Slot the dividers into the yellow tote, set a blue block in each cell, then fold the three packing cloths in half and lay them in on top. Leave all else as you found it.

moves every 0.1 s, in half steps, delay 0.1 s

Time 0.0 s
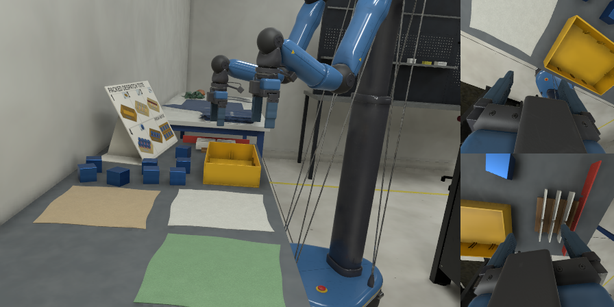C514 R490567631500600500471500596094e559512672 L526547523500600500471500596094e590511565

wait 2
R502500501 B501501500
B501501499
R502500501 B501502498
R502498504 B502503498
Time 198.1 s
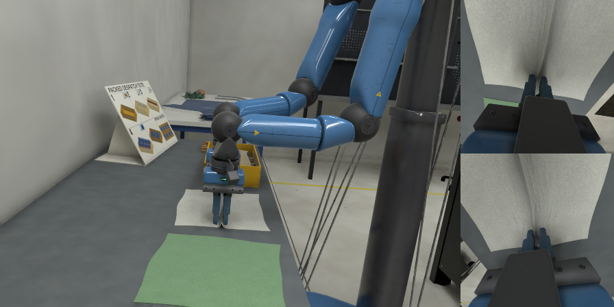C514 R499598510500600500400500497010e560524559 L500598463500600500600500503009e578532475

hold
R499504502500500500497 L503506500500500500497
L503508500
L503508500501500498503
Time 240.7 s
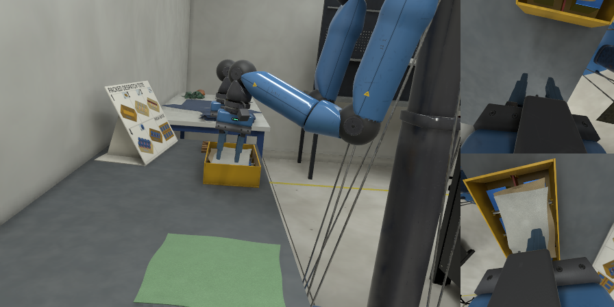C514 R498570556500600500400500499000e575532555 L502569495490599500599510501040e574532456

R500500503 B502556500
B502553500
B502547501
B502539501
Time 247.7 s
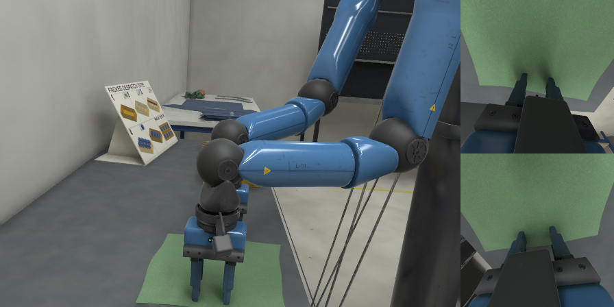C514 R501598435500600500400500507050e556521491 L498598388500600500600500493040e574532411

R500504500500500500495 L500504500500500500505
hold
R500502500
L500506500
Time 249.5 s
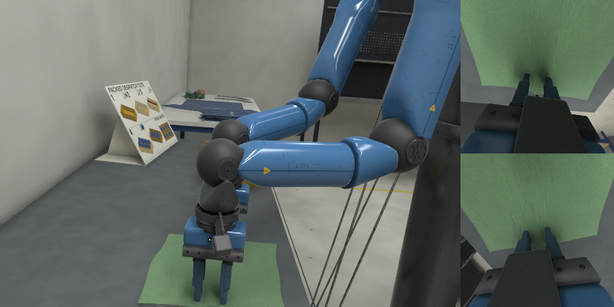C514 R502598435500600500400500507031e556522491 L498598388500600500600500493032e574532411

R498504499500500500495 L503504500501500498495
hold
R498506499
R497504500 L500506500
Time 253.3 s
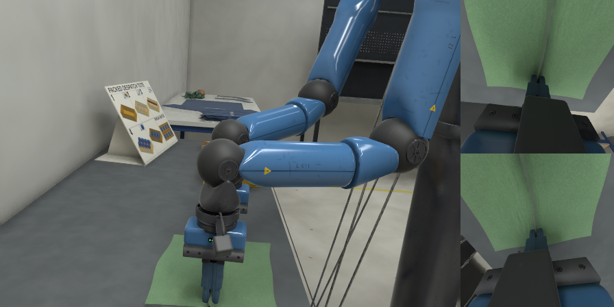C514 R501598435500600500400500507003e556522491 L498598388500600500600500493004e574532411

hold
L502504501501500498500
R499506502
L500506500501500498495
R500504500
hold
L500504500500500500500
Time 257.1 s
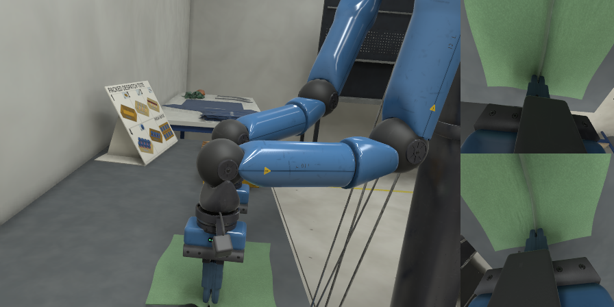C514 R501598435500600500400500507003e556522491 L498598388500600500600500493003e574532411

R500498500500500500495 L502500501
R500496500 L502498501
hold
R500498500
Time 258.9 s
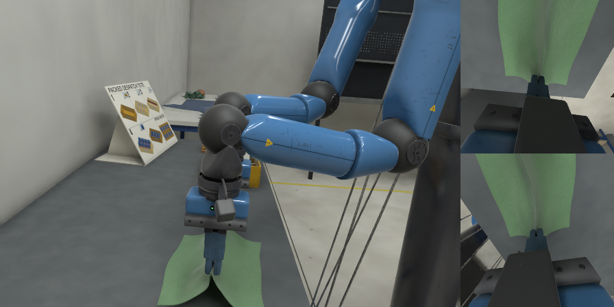C514 R501583435500600500400500507002e557523492 L498583388500600500600500493003e574532411

R496466499500500503500 L499468502499498504500
R494468501501500506500 L498468499499498504500
R494468501501498506500 L496468499501500506500
R493468500501498506500 L496468499501500506500
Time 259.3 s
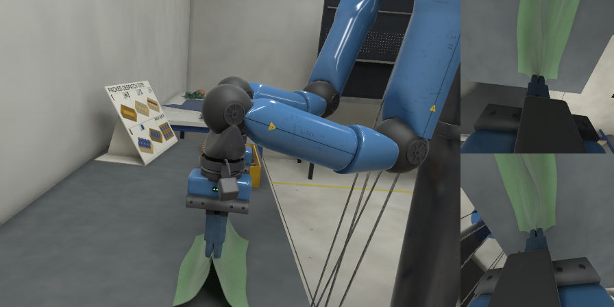C514 R500574435496600501400496506002e558523492 L497575388496600500600504494003e574532411

R493466500501498506500 L497468500499498504500
R493466500500498507500 L496466499501498506500
R494468501 L494468501501500506500
R494468501499500504500 L494468501501500506500
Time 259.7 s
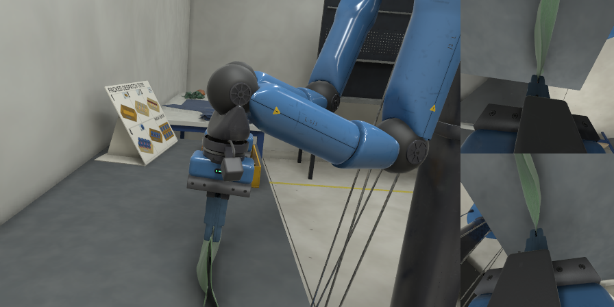C514 R499567435492600500400492505002e558523492 L496568388492600500600508494003e574532411

R492468501501500506500 L496468502501498506500
R490470503501498506500 L493468503501498506500
R488472506501498506500 L491472506499498504500
R485474511501498506500 L489474512499498504500
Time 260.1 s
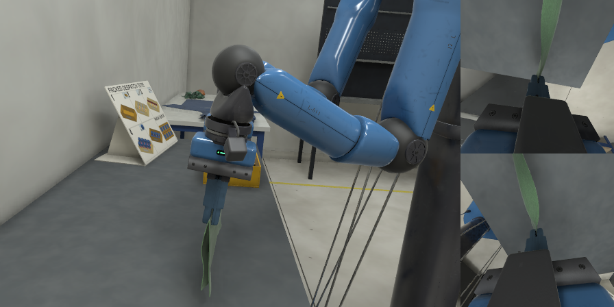C514 R496561436488599501401488504002e557522491 L495561389488599500599512496003e573532410

R482478514499498504500 L487476515501498506500
R480478518499498504500 L484476516
R482478519501498506500 L483476517499498504500
R480478518501498506500 L482478519499498504500
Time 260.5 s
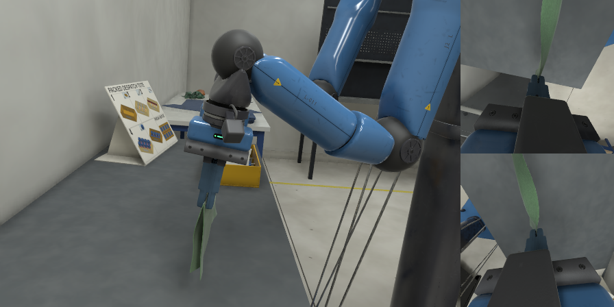C514 R492556439484599500401484502002e556522492 L491556392485599500599515497003e570532410

R480480518 L485478518501498506500
R480480518499498504500 L485478518501498506500
R484482516 L484480516499498504500
R485484514500498503500 L486482512500498503500
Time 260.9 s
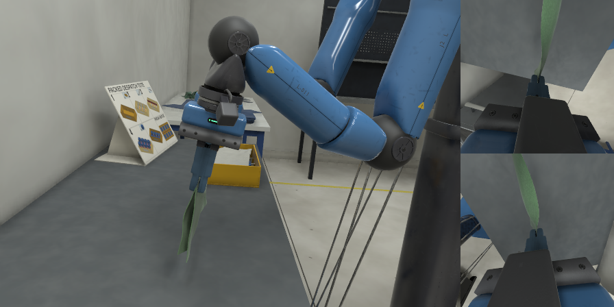C514 R488552442482598500402482501002e555522493 L488552396482598500598518498003e568531411

R489488509500498503500 L490488510
R494492505 L495494507500500503500
L498496503
hold
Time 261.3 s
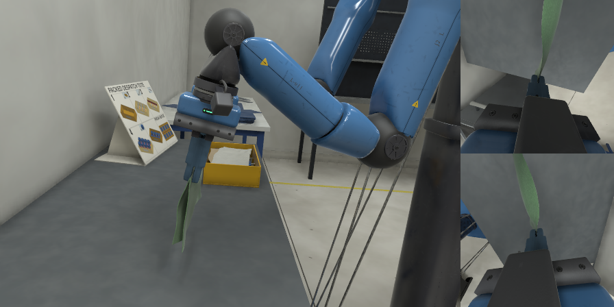C514 R486550444481598500402481500002e554522493 L486550398480598500598520499003e567531411

hold
hold
hold
hold
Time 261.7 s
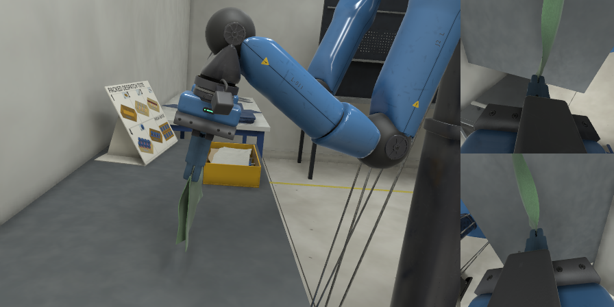C514 R486549444481598500402481500002e554522493 L486550398480598500598520499003e567531411

B500499500
B499492500
B499482500
B498470500
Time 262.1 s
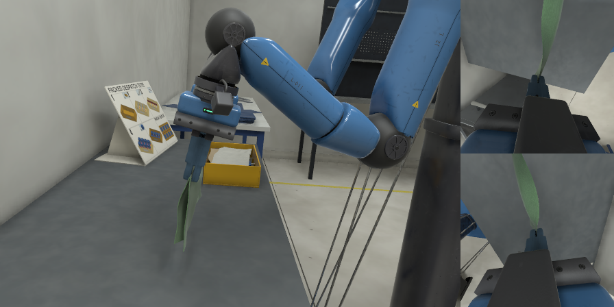C514 R486550445481598501402481500002e554522497 L486550399480598501598520499003e567531414

B497461499
L502496511 B496453499
B496447499
B496444500
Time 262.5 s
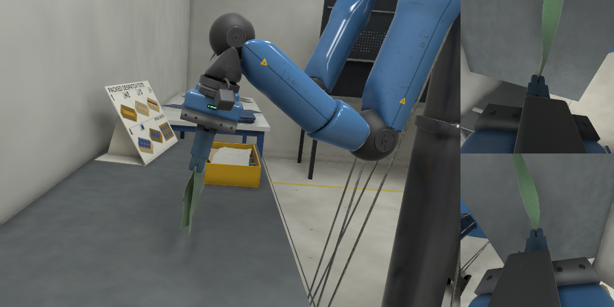C514 R488550465481598500402481500002e555522517 L487550418480598500598520499003e568531434

B496443500
B496443499
B496446499
B496451499
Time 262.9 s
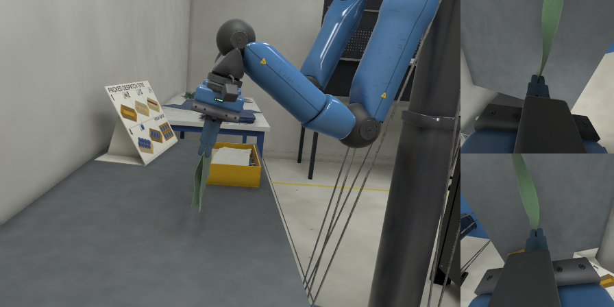C514 R490550493481598500402481501002e557522542 L489550446480598500598520499003e570531459

B497457500
B497465500
B498475500
B499485500
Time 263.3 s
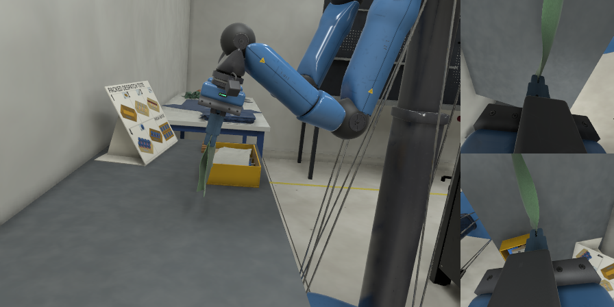C514 R491549509481598500402481501002e559522558 L491549462480598500598520498003e571531475

R500500493502500501500
hold
hold
hold
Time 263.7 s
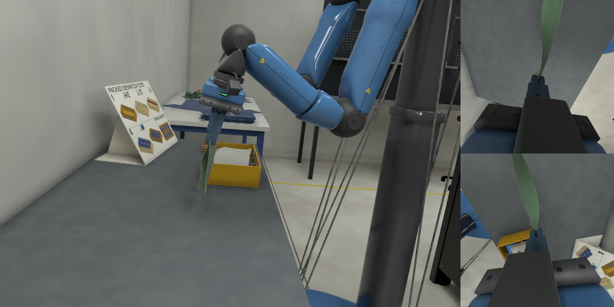C514 R491550510480598500402480500002e559522559 L491550463480598500598520499003e571531476

hold
hold
R501498508 L501498508 B500500500
R501500513 L501500513
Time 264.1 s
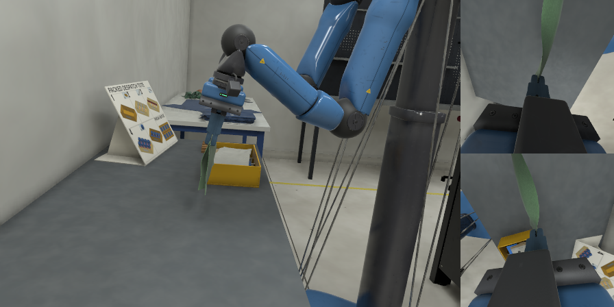C514 R491549511480598500402480501002e559522559 L491550464480598500598520499003e571531476

R499500522 L499500522
R500500532 L500500532
R499500543 L500500544
R500500552 L500500552
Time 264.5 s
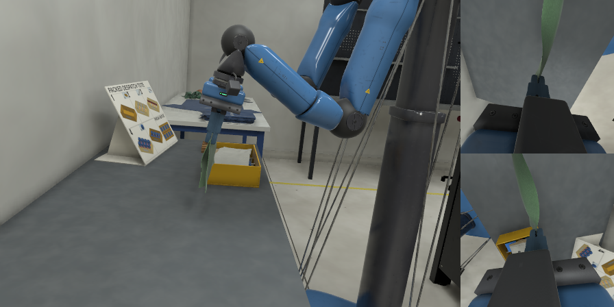C514 R491550517480598500402480500002e560524563 L491550471480598500598520499003e572531478

R501498554 L500498552
R500500552 L500498552
R500500549 L500500552
R500500549 L500500549
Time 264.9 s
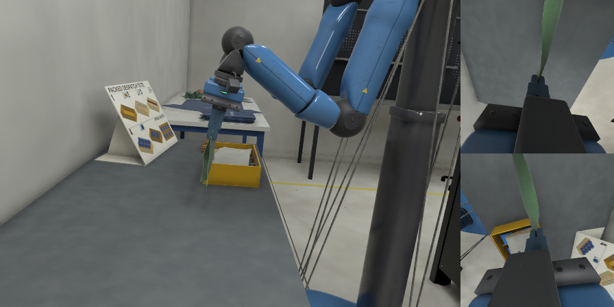C514 R491550529480598500402480501002e563526569 L491550482480598500598520499003e572531481

R499500550 L500500549
R500500552 L500498552
R500500552 L500498552500498500500
R500500552 L500500552
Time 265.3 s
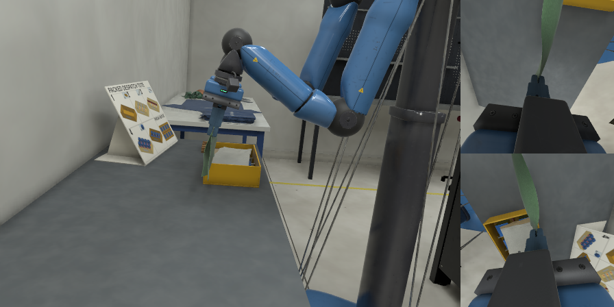C514 R491550540480598500402480500002e565528574 L491550493480598500598520499003e572531483

R499500550 L501500550
R499498550 L500500549
R501500550 L499500550
R499500550 L499498550
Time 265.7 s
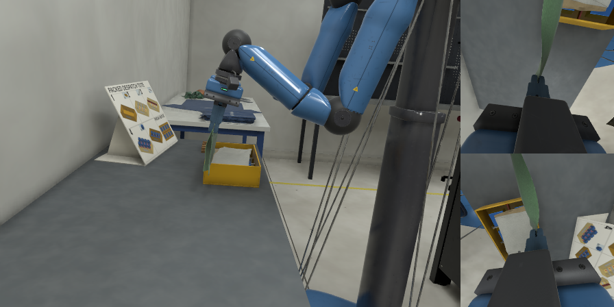C514 R491550551480598500402480500002e568529578 L490550504480598500598520499003e570530486

R499500550 L500498552
R500500552 L500500552
R500500552 L500500552
R500498549 L500498549
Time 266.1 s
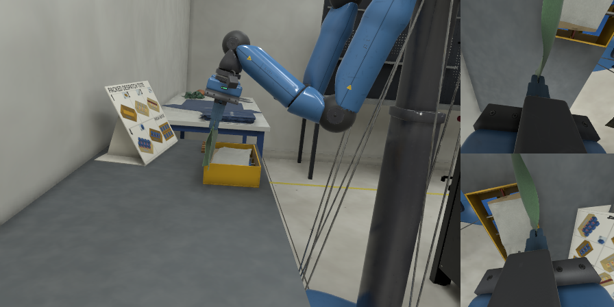C514 R490550563480598500402480501002e570530582 L490550516480598500598520499003e568529490

R500500549 L500498549
R500500552 L500500552
R500500552 L500500552
R499500550 L501500550
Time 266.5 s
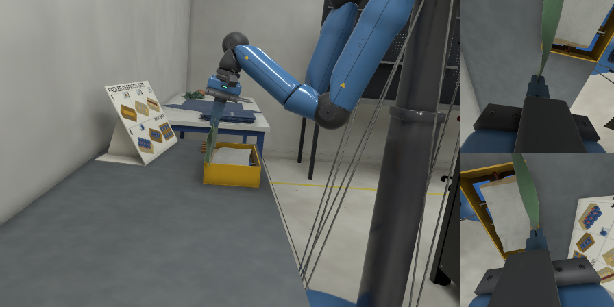C514 R490550574480598500402480500002e571531585 L490550527480598500598520499003e566528494

R499500550500498500500 L500498549
R500500552 L499498550500498500500
R500500552 L500500552
R500500549 L501500550
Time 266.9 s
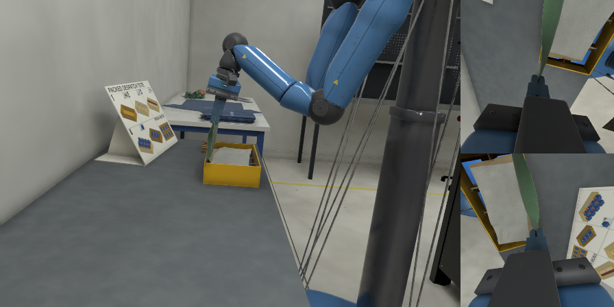C514 R490550584480598500402480500002e572531587 L490550537480598499598520500003e563526499

R500500544 L500500544
R501500537 L499498539
R500498527 L500498527
R500498517 L501500516
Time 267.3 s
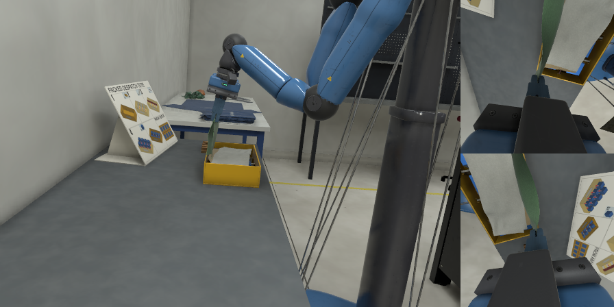C514 R490550593480598500402480500002e572531589 L490550546480598499598520500003e561524503

L499500504
hold
hold
hold
